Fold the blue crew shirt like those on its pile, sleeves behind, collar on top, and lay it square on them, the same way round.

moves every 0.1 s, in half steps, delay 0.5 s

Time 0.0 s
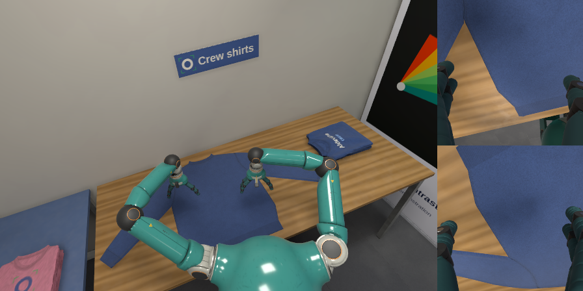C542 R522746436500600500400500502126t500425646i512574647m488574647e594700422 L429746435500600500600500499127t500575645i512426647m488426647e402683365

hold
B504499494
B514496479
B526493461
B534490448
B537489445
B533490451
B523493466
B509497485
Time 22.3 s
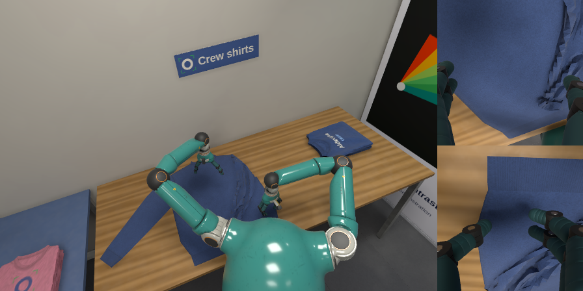C542 R540773422500600501408500461044t500469645i512530646m488530646e614706428 L460746470500600500598500478127t500575645i512426647m488426647e420683407

hold
L498500502
L493498505502496498500
L485498509503494495500
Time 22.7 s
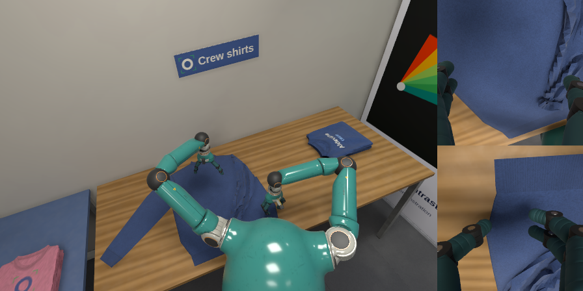C542 R542773423500600500406500466044t500469645i512530646m488530646e616706427 L460746470500600500598500478127t500575645i512426647m488426647e420683407

L476498515505490495500
L469498520507488493500
L466500523506486491500
L461504528508482488500
L456508533508480488500
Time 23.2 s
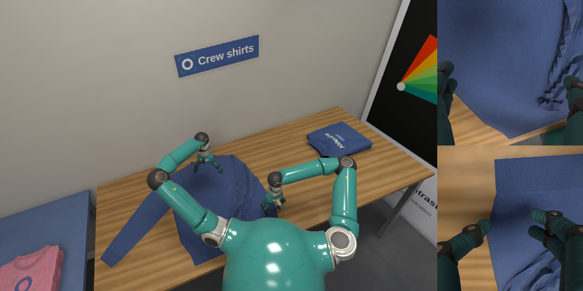C542 R542773423500600500406500466044t500469645i512530646m488530646e616706427 L460746471500600500598500479127t500575645i512426647m488426647e420684407

L454514536507480486500
L458520537505480485500e471554508
L463528540503480485500e473562516
L468538543501480485500e478566523
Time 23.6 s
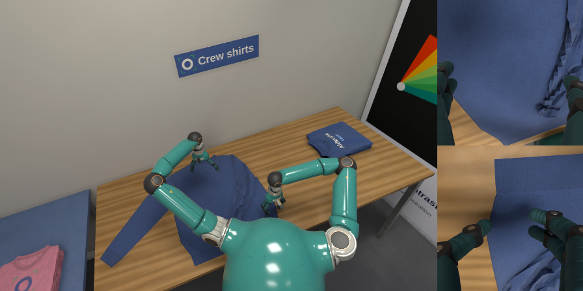C542 R542773423500600500406500466044t500469645i512530646m488530646e616706427 L453746475507600505599494489127t500575645i512426647m488426647e413691406

L479546547501482485500e485568529
L494554550499484486500e493570538
R500500500 L507558554498486488500e503566546
L523558557496488491500e515558556
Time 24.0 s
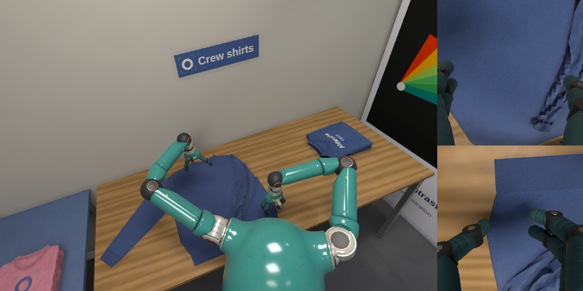C542 R542773423500600500406500466044t500469645i512530646m488530646e616706427 L445749482515598511599484502127t500575645i512426647m488426647e408699407

L538558560495492495500e526554560
L552552559495496497500e536546568
L567546558496498501500e546538570
L577538558499500504500e554524569
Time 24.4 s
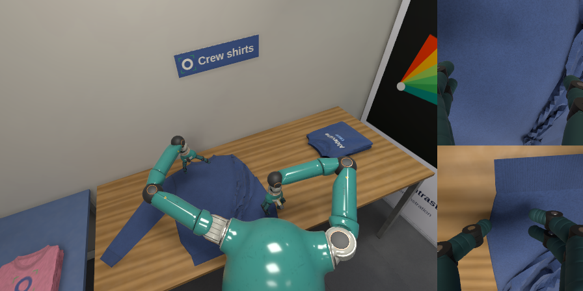C542 R542773423500600500406500466044t500469645i512530646m488530646e616706427 L440758492525596514595473515127t500575645i512426647m488426647e405714413

L582528555500502508500e563516569
L586514552502504510500e568504566
L587508548502504512500e571496559
L585496547505504515500e574488553
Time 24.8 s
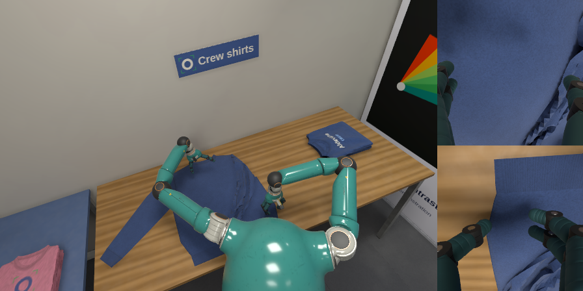C542 R542773423500600500406500466044t500469645i512530646m488530646e616706427 L450771506529595512592469522127t500575645i512426647m488426647e413727431

L580488541508504519500e575482548
L575482538510504518500e571476537
L568478534512502518500e565472530
L561470531512502518500e564468524
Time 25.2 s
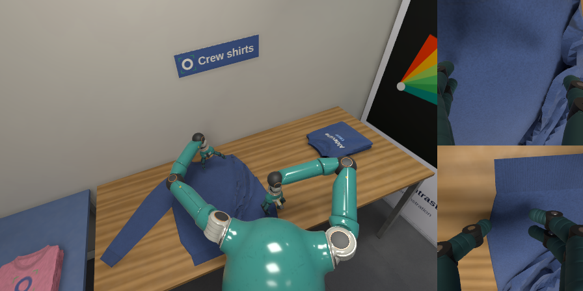C542 R542773423500600500406500466044t500469645i512530646m488530646e616706427 L465777517524596510594474521127t500575645i512426647m488426647e424730442

L552470526511502516500e559472521
L545468522513502514500e548474515
L536474517511500512500e538476507
L527476513508500509500
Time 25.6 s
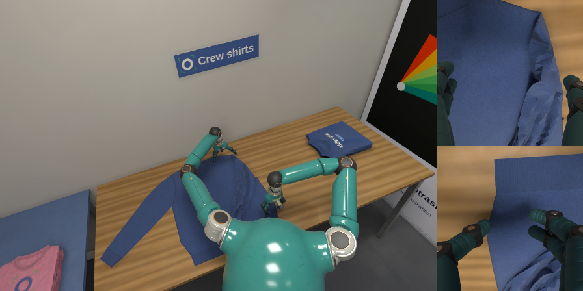C542 R542773423500600500406500466044t500469645i512530646m488530646e616706427 L482775526513598514597485517127t500575645i512426647m488426647e440726452

L518480511507500507500
L511490504
hold
L500500500
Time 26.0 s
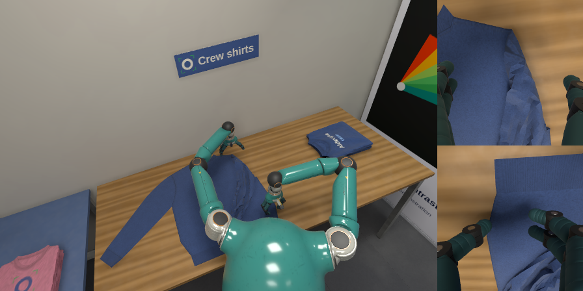C542 R542773423500600500406500466044t500469645i512530646m488530646e616706427 L493769532501597522599495515127t500575645i512426647m488426647e452720457

hold
hold
R500502500t500503500i500497500m500497500 L500502500t500497500i500504500m500504500
Rt500505500i500496500m500495500 L500504500t500488500i500512500m500512500
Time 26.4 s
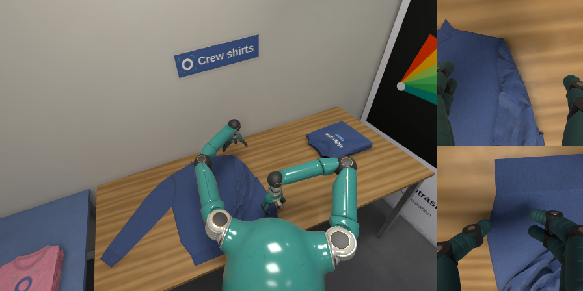C542 R542773423500600500406500466044t500469645i512530646m488530646e616706427 L498764534496596527599500515127t500575645i512426647m488426647e458717458

R500504500i500496500 L500506502500500502500t500488500i500512500m500512500
R500506500t500504500i500496500m500496500 L500508502t500490500i500511500m500511500
R500508500t500507498i500495499m500495499 L502510502500498502500t500493500i500511500m500511500
R502508500t500502500i500498500m500498500 L502512502t500494500i500511500m500511500
R502506502t500508498i500494499m500494499 L502512502t500494500i500511500m500511500
R500506502t500498501i500501501m500501501 L500512502500498502500t500494500i500511500m500511500
